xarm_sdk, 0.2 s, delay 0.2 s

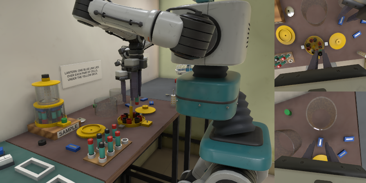R 501 -183 44, 0 0 -100, -42 -91 0, 42. L 361 -36 125, 0 0 -100, 0 -100 0, 16. Base. Camera -83 740 367, 48 -84 -25, -87 -49 -2
right.set_servo_cartesian([501.4, -183.3, 44.0, 179.8, -0.2, -24.8])
right.set_gripper_position(281)
left.set_servo_cartesian([361.1, -36.2, 124.7, 180.0, -0.3, -0.1])
left.set_gripper_position(106)
base.move(0.0, 0.0, 0.0)

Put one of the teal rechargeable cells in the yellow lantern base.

right.set_servo_cartesian([501.5, -183.3, 43.9, 179.8, -0.2, -24.8])
left.set_servo_cartesian([361.2, -36.0, 77.7, 180.0, -0.2, -0.1])
left.set_gripper_position(87)
base.move(0.0, 0.1, 0.0)
